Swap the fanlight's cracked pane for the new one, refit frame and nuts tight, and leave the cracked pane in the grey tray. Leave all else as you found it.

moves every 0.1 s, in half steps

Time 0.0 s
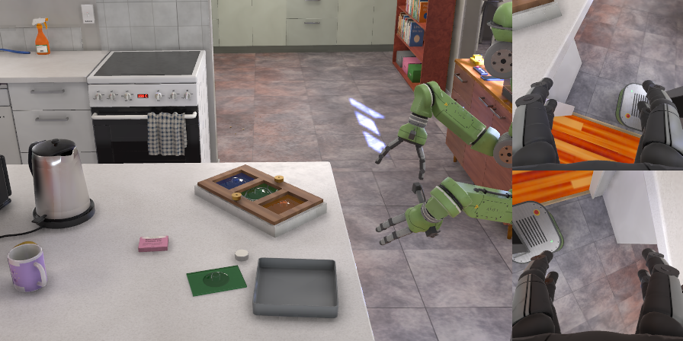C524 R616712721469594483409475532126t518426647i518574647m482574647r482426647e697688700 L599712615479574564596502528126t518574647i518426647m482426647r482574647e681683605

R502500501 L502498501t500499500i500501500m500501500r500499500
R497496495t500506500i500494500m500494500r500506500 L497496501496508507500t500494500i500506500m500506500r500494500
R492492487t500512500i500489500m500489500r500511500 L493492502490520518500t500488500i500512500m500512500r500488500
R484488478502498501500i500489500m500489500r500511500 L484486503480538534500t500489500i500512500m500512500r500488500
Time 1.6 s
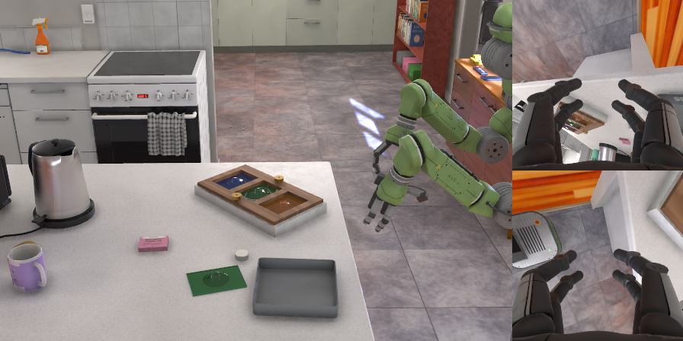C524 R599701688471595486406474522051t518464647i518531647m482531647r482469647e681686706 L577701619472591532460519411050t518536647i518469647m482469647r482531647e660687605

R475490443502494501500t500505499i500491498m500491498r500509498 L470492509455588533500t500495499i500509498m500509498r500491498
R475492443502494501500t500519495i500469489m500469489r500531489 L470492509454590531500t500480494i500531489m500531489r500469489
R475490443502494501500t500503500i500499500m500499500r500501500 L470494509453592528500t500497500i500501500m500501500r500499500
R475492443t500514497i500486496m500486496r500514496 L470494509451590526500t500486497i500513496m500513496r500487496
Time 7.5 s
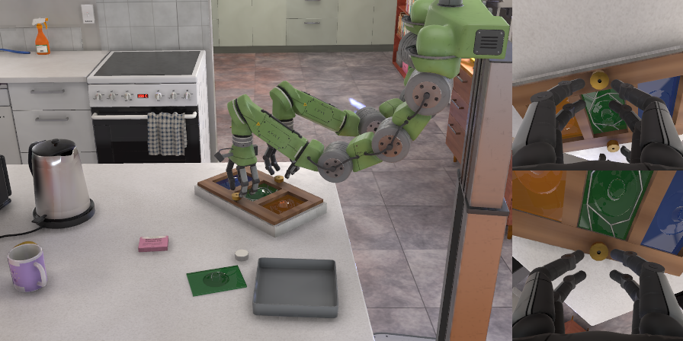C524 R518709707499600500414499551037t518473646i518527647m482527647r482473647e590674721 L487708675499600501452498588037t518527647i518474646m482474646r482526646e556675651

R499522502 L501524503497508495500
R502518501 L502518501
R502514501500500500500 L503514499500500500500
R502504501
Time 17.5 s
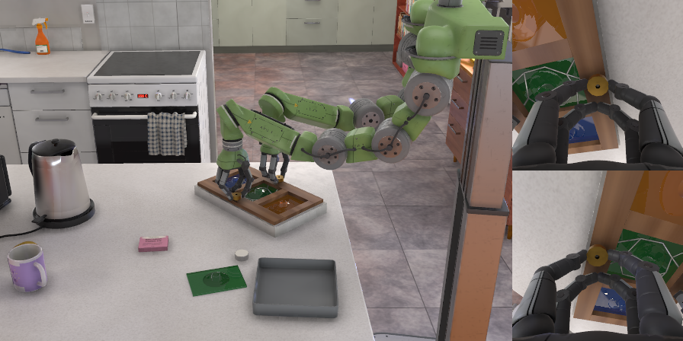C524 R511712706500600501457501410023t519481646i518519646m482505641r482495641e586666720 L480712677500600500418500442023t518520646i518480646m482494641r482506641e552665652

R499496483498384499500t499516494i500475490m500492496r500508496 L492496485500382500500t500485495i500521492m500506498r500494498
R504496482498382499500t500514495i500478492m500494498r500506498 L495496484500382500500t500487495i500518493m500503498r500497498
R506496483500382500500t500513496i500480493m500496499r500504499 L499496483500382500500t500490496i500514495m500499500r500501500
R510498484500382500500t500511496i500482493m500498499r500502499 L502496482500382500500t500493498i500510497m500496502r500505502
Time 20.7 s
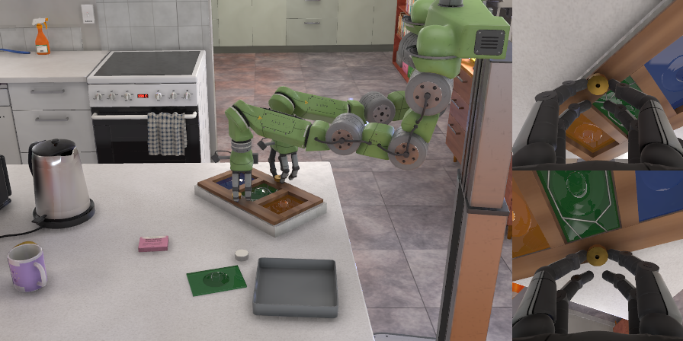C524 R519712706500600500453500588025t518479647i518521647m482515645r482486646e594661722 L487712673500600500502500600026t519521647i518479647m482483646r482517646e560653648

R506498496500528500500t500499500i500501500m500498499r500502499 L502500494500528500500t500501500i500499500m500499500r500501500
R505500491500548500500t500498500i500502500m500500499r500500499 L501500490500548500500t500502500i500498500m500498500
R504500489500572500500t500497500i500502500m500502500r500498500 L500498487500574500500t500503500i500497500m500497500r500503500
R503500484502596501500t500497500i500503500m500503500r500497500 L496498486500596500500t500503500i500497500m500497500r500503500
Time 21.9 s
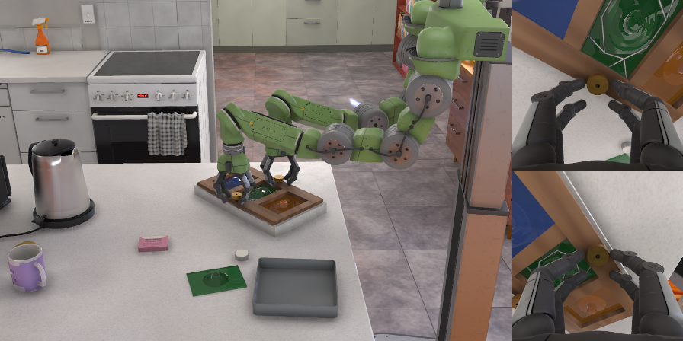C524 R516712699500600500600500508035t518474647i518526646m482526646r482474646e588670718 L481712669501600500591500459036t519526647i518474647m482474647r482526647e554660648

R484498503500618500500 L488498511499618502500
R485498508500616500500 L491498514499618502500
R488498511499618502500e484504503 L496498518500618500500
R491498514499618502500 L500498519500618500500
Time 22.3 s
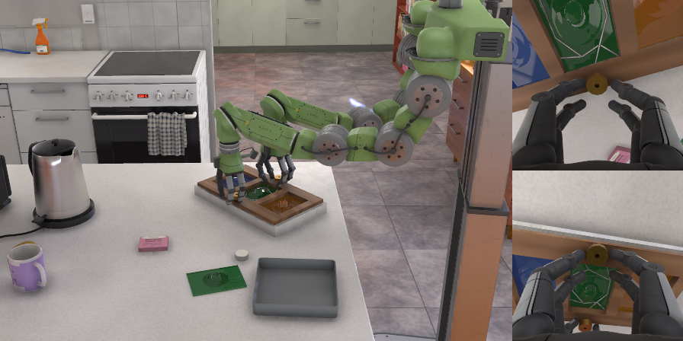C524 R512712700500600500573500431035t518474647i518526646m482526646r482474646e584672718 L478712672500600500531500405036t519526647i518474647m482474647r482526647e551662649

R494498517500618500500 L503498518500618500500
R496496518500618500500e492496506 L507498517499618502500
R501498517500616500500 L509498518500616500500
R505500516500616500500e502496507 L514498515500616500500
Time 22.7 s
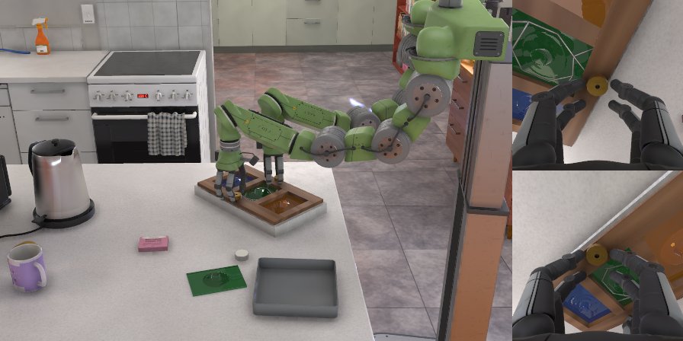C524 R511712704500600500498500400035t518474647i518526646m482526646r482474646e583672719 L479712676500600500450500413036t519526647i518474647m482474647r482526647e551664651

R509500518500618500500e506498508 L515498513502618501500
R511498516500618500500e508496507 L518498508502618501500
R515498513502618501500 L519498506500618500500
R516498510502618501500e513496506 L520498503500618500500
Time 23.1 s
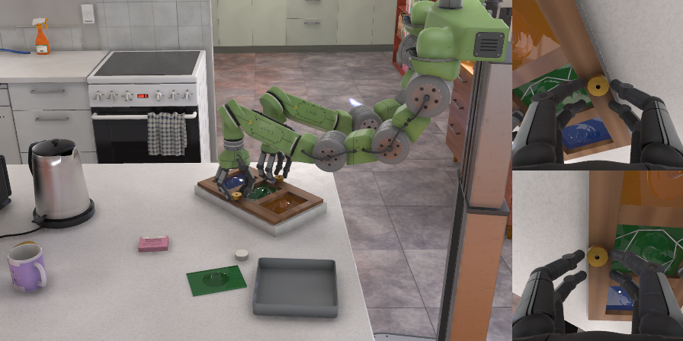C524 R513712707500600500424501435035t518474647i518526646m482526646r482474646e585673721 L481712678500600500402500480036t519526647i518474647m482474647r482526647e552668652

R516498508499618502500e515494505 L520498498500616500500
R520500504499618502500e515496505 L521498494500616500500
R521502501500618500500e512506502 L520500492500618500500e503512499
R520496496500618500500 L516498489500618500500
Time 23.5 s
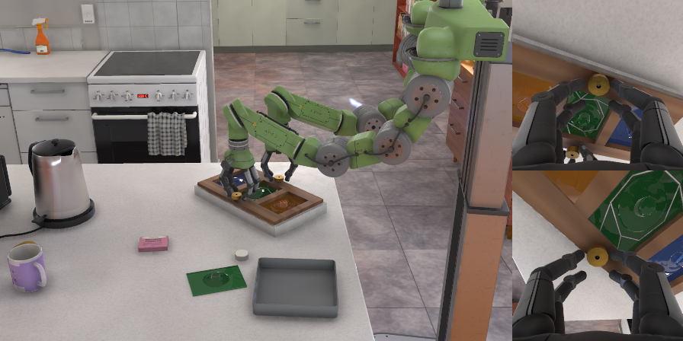C524 R516712708500600500401500513035t518474647i518526646m482526646r482474646e589672721 L485712677500600500419500559036t519526647i518474647m482474647r482526647e555671652

R516498497500592500500 L512498489502592501500
R509500497500548500500 L506500494500548500500
Le494516500
hold
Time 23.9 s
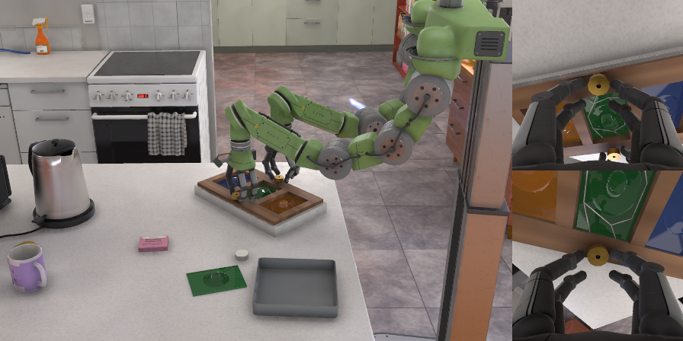C524 R518712707500600500415500553035t518474647i518526646m482526646r482474646e590674721 L486712676501600500451500587036t519526647i518474647m482474647r482526647e555673651

L502496501
hold
hold
hold
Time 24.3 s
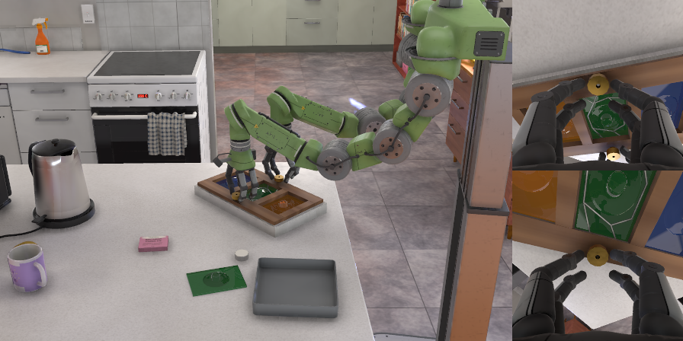C524 R518712708500600500415500552035t518474647i518526646m482526646r482474646e590674721 L486712676501600500450500587036t519526647i518474647m482474647r482526647e555674651

R500498500500492500500t500503499i500498500m500498500r500502500 L502498501502492501500t500497500i500503500m500503500r500497500
R499498502500482500500t500506499i500496500m500495500r500505500 L501498503501482503500t500495500i500505500m500505500r500494500
R497498503500462500500t500505500 L499498504499462502500t500495500i500505500m500505500
R494500504500440500500t500504500i500496500m500495500r500504500 L497498508500440500500t500498500i500502500m500502500r500498500e494494506
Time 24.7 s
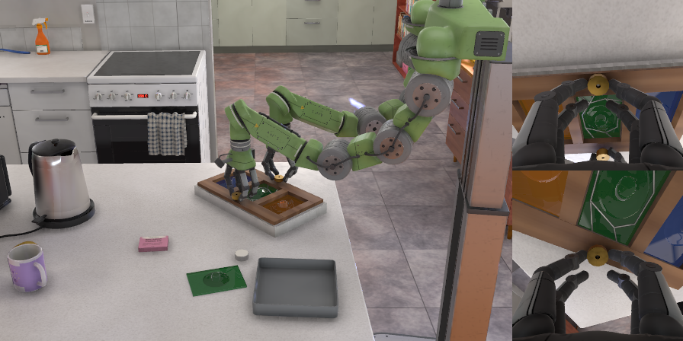C524 R517712708500600500406500535028t518479646i518523646m482522646r482478646e589674721 L486712676500600500435500576028t519522647i518478647m482478647r482521647e555674651

R489498503500414500500t500500501i500499500m500499500r500501500 L493498508500414500500t500494498i500509497m500508497r500492497e487490506
R485498501500394500500t500508497i500487496m500488496r500512496 L489498507500394500500t500486495i500519493m500519493r500481493e484488505
R484498497500384500500t500517493i500475490m500477490r500524490 L485498506500384500500t500478490i500530486m500529486r500471486
R485498495500384500500t500524489i500469485m500470485r500530485 L485498501500382500500t500477490i500531485m500525488r500475487
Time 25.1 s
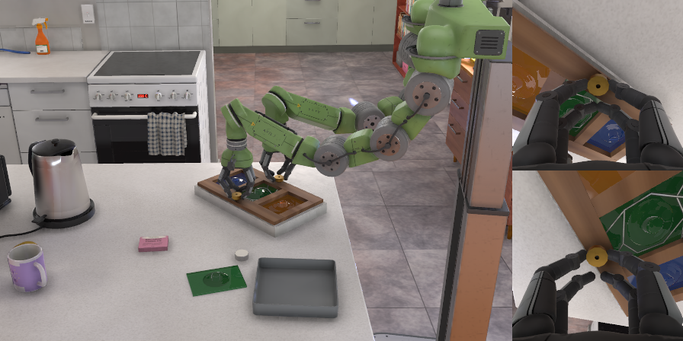C524 R514712708500600500404501472025t519479646i518520646m482511643r482488643e587669721 L483712678500600500402500522024t518520646i518480646m482494641r482506641e553671652

R486498491500384500500i500471486m500479489r500521489 L486496497500382500500t500477490i500530486m500516493r500484492
R489498490499382502500t500523490i500471487m500486493r500514493e491472497 L485496495500382500500t500480492i500527488m500512495r500488495e492488499
R492496487499382502500t499521492i500473489m500488495r500512495 L486496491500382500500t500481493i500524490m500509496r500490496
R492496485500382500500t499520492i500475490m500489496r500511496 L489496488500382500500t500483494i500522492m500507497r500493497
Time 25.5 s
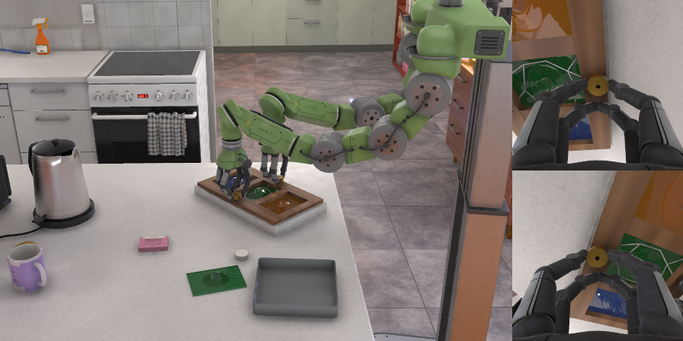C524 R512712705500600500466500406023t519480646i518519646m482505641r482494641e586664720 L479712677500600500425500434023t518520646i518481646m482494641r482506642e551668652

R495496484500382500500t499519493i500476490m500490496r500510496 L492496485500382500500t500486495i500519493m500504498r500495498
R499496483499382502500t500516494i500479492m500493497r500507497 L495498484500382500500t500488496i500515495m500501500r500499500
R504498482499382502500t500514495i500483494m500497499r500503499 L497498482500382500500t500491497i500511496m500497501r500502501
R508498482500382500500t500511496i500486496m500500501r500500501 L502498482500382500500t500493498i500509498m500495502r500505502
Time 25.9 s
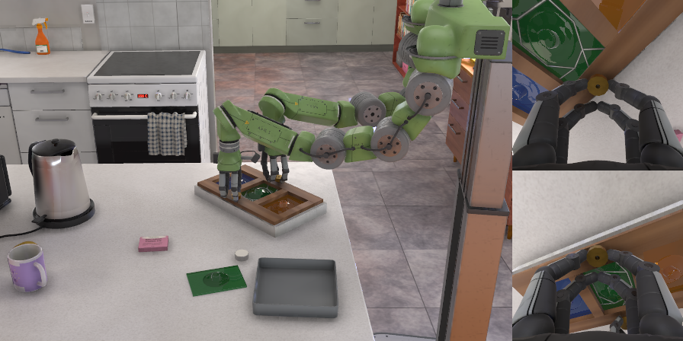C524 R512712702500600500547500412024t519480646i518520646m482506642r482494642e586661719 L478712673500600500499500400024t518520646i518480646m482492642r482507643e550665651

R512498483500382500500t499509497i500489497m500502501r500498501 L506498481500382500500t500494498i500507498m500494502r500506502
R513498485500382500500t499508498i500491498m500504502r500496502 L508498482500382500500t500495499i500506499m500494503r500506502
R516498489500382500500t499506499i501493499m500506502r500494502 L511498485500382500500
R520498492500382500500t500505499i501494499m500506502r500494502e513496500 L515498486500382500500t501493498i500510497m500501500r500499500e505494497
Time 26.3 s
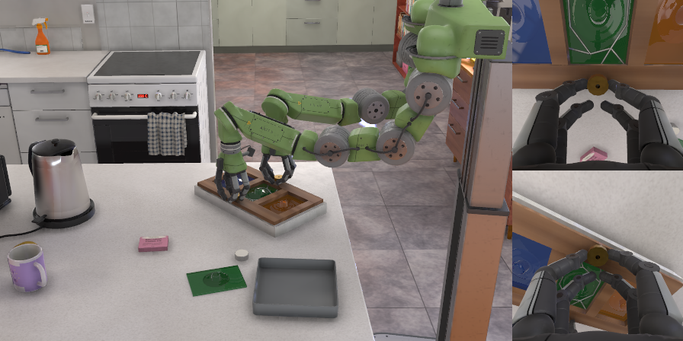C524 R514712700500600501597500476026t518479647i518521647m482510644r482489644e588657719 L479712670500600500574500433025t518521647i518479647m482486645r482513645e552663649

R520500496500382500500t500504499i501495499m500506502r500494502 L518498489500382500500
R521500501500384500500i501496499m500505501r500495501e514514503 L520498492500384500500t500494498i499508497m500501499r500499500
R521498507500382500500t500503499i501497499 L520498496500382500500t500496498i499507498m500498500r500502500
R518498510500382500500i501497499m500503501r500497501e511520506 L521498501500382500500t500496499i499505499m500496501r500504501e516478497
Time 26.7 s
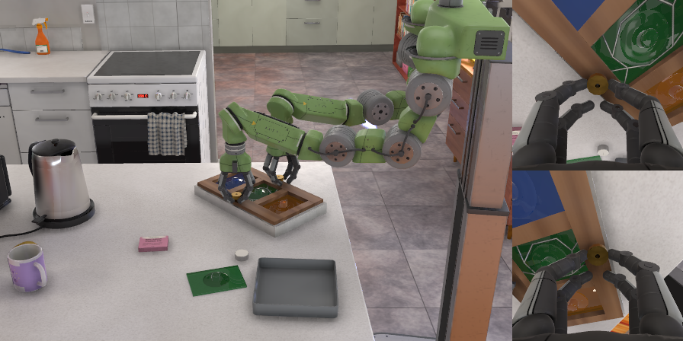C524 R518712700500600500583500556025t519480647i518521647m482516645r482484645e592659719 L483712669500600500600500510025t519521647i518479647m482487644r482512644e556662647

R515498511501382498500t500502499e506518506 L520498504500382500500t500497499m500496501r500504501e509484499
R513500513500382500500t500505498i501492497m500497499r500503499 L518498508500382500500t500493498i500510497m500501499r500498499
R509500516500382500500t500507498i501490497m500494498r500506498e504508506 L517498512500382500500t500490497i500515495m500508497r500492497
R506498519500382500500t500507498i501488496m500492497r500508497 L515498513500382500500t500488496i500517494m500511496r500489496
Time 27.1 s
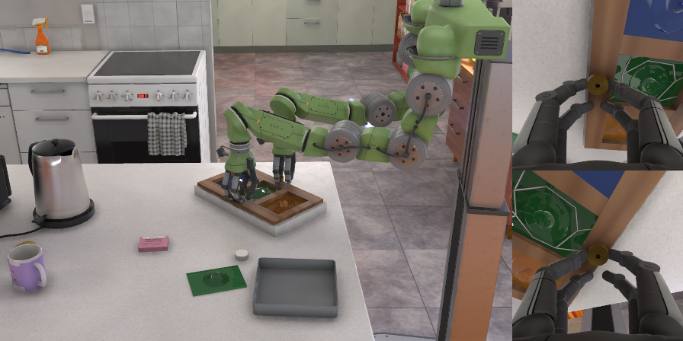C524 R520712703500600500514500599024t519481646i518521647m482513645r482486645e594661721 L486712671500600500560500580024t519520647i518479647m482489643r482510643e559658647

R502498520501382498500t500509497i501486495m500492497r500508497e496506505 L510498514502382501500r500492497
R499498516501390498500t500508497i501488496m500496498r500504498 L508498515502390501500t500491497i500513496m500501500r500499500
R499498510500428500500t500506498i501491497m500502500r500498500e493498502 L505498510500428500500t500493498i500510497m500496502r500504502e499476504
R501498504500470500500t500504499i501493498m500505502r500495502e497498501 Lt500494498i500507497m500494502r500506502
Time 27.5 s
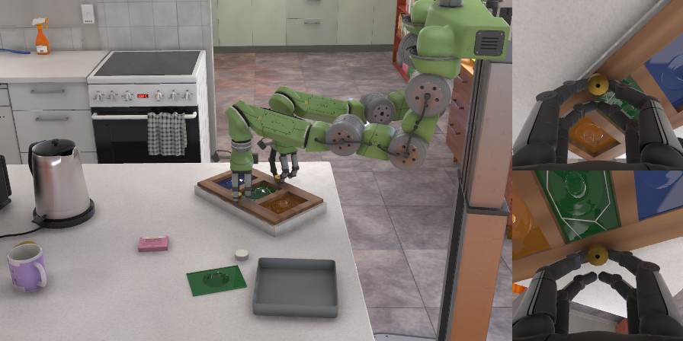C524 R519712706500600500453500588024t519480646i518521646m482509643r482490643e594661722 L487711673500600500501500600024t519521647i518480647m482491643r482508643e560654648

Rt500503499i501495499m500506503r500494503 Lt500495498i500506498m500493502r500506502
Rt500504499i501494499m500504502r500496502 L504498499500500500500t500496499i500505499m500494502r500506502
Ri501494498m500501500r500499500 Li500504499m500495502
Ri501494498m500501500r500499500 Lt500493498i500509498m500502500r500499500
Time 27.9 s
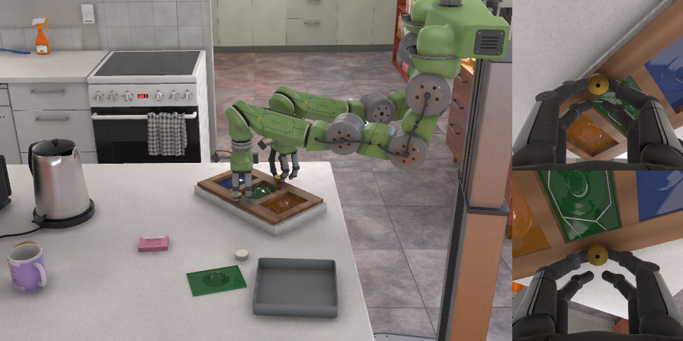C524 R519712706500600500452500588025t519480647i518521647m482514645r482486645e594661722 L487711673500600500501500600026t519521647i518479647m482484645r482514645e560653648

Rt500503499i501496499 L503500499500502500500t500493498m500504499r500496499
R503500499499508502500t500501500i500499500 L503500497500508500500t500498499i500503499m500502499r500498499
R503500497499518502500t500499500i500501500 L501500496500518500500t500501500i500499500m500498500r500501500
R504500493500538500500t500499500i500501500m500501500r500499500 L503500492500538500500t500502500i500498500m500496500r500504500
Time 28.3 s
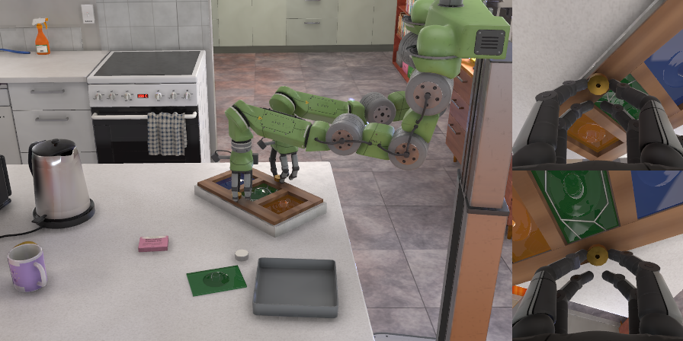C524 R519712706500600500458500591026t519479647i518522647m482514645r482486645e594662722 L487712673500600500507500600026t519522647i518479647m482487645r482512644e560654648

R503500491500560500500t500498500i500502500m500502500r500498500 L499498489500560500500t500502500i500497500m500496501r500504501
R503498486500586500500t500497500i500502500m500503500r500497500 L496500486500586500500t500503500i500497500m500496500r500504500
R501498484500606500500t500494500i500505500m500508501r500492501 L494498487500604500500t500505500i500495500m500493501r500508501
R499498483500616500500t500496500m500509501r500491501e491510495 L492498487500614500500t500503500i500497500m500492501r500509501e487522496
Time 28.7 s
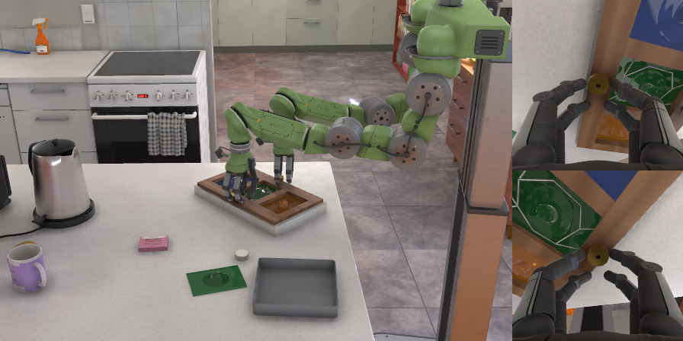C524 R519712703500600500523500597035t519474647i518525647m482519645r482481645e593665721 L486712670500600500567500574035t519526647i518475647m482480645r482519645e560656647

R497500484500618500500m500508501 L489498488502618501500m500493501r500508501
R492498485500618500500t500501500i500500499m500505501r500495501 L486498491500618500500r500505501
R489496488500616500500t500501500i500499500 L484496497500618500500
R488500492500616500500i500499500 L483498501500618500500t500499500
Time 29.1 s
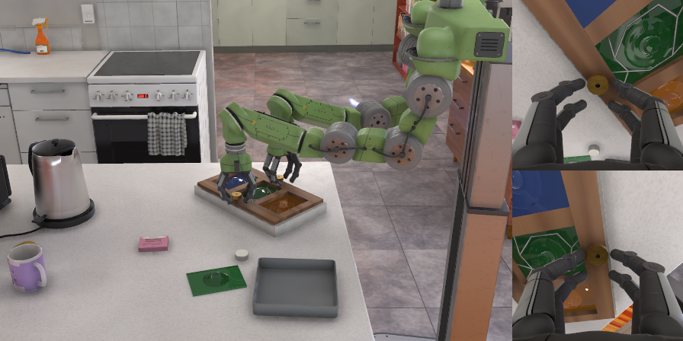C524 R518712700500600500582500557036t519474647i518527647m482525646r482475646e590667719 L483712669500600500599500510037t519527647i518474647m482475646r482525646e556659647

R485500495500618500500m500501500 L484498503499618502500m500499501
R484500497500618500500 L487498506499618502500
R485498501499618502500 L491498509500618500500r500501500
R485498506501618503500 L492498512500618500500
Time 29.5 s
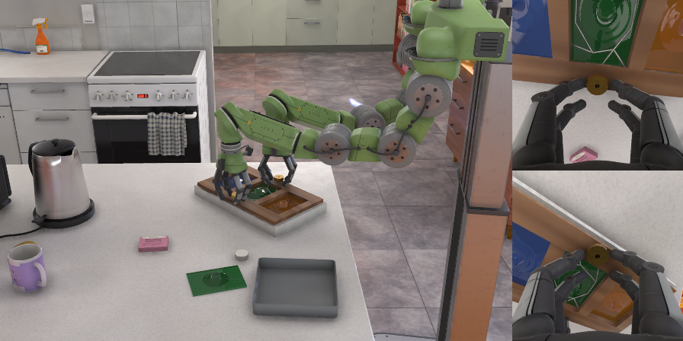C524 R514712700500600500594500467036t519474647i518526647m482526646r482475647e586671718 L479712670500600500567500426036t519526647i518474647m482474647r482525646e553661648

R487498508502618501500 L493498515500618500500
R490498511500618500500e484496503 L496498518500618500500
R492498516500618500500 L500498519502618501500
R496498518499618502500e494496506 L504498518502618501500
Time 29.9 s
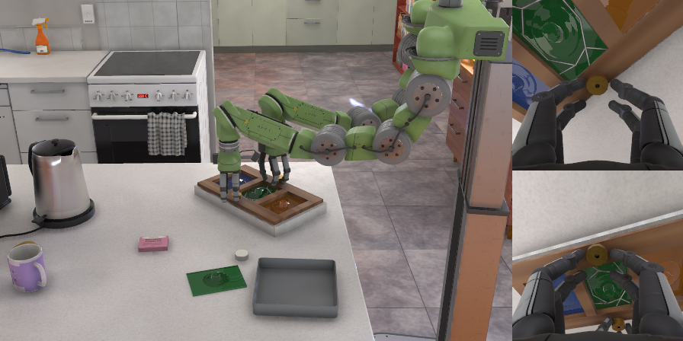C524 R511712702500600501538501408036t519474647i518526647m482526646r482474647e583672718 L478712674500600501489501401036t519526647i518474647m482474647r482526646e551662650

R498500518499618502500 L509500518499618502500
R503498518499616502500e499498508 L511496516499616502500
R506498519500618500500e502496507 L515498513500616500500
R509498516500618500500e506494508 L515498511500618500500
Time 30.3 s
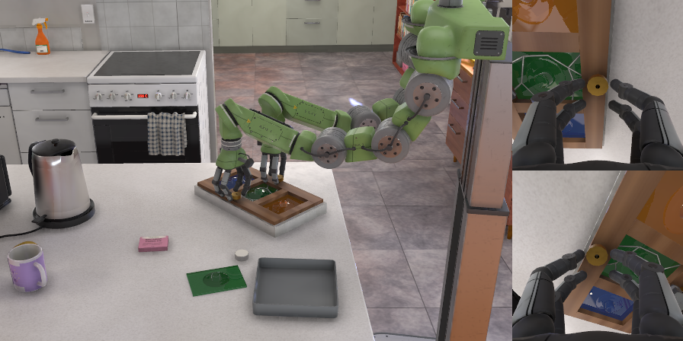C524 R511712706500600500457500410036t519474647i518526647m482526646r482474647e584672720 L480712677500600500419500441036t519526647i518474647m482474647r482526646e551665652

R512500515500618500500 L518500508500618500500
R515498511500618500500e511498506 L520498504500618500500
R518498508500618500500e515494507 L521498501500618500500
R519498506500618500500e515494505 L520498496500618500500
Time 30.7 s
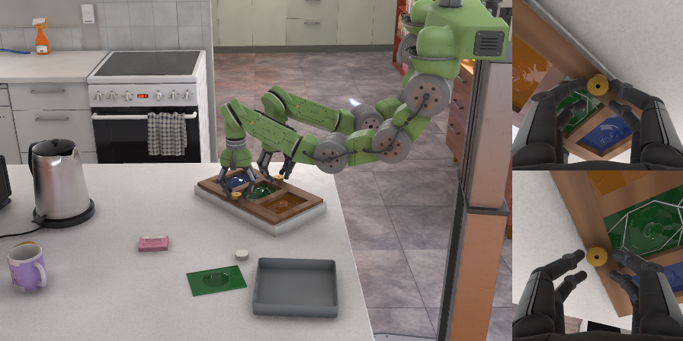C524 R514712708500600500404500471036t519474647i518526647m482526646r482474647e586672721 L483712678500600500402500521036t519526647i518474647m482474647r482526646e553669652

R520500503500618500500e514504503 L520500492500616500500e503512499
R520498498499618502500 L516498489500618500500
R518498496500610500500 L515498488500610500500
R512500496500570500500 L511500491502570501500
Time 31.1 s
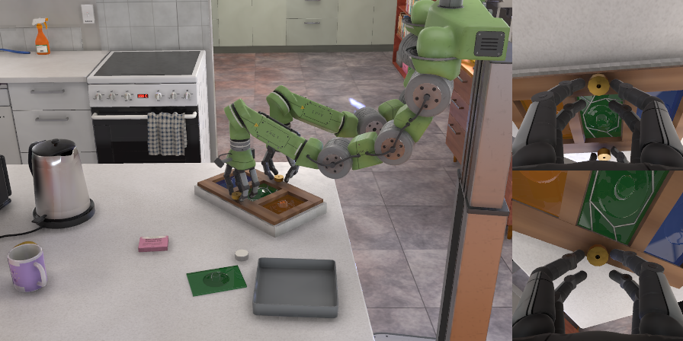C524 R518712708500600500412500548036t519474647i518526647m482526646r482474647e589674721 L486712676500600500446500584036t519526647i518474647m482474647r482526646e555672651

R505498497500528500500 L506498496500528500500
hold
L502498501500500500500
hold
hold
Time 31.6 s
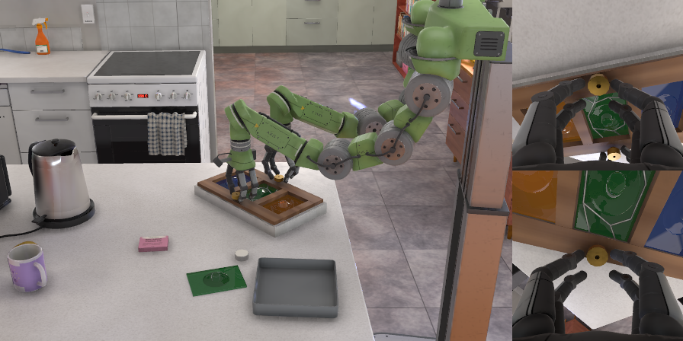C524 R518712708500600500415500552036t519474647i518526647m482526646r482474647e589675721 L486712675500600500451500587036t519526647i518474647m482474647r482526646e556673651

R502498501500492500500t500504500i500497500m500498500r500503500 L502498501500492500500t500496500i500503500m500504500r500498501
R499500502500482500500t500506500i500495500m500495500r500505500 L501496503500480500500t500494500i500506500m500506500r500496501
R497500503500462500500t500506500i500495500 L498496506500460500500t500494500r500495500
R494498504500440500500i500495500m500495500r500505500 L496498507500440500500i500505500m500504500r500494500
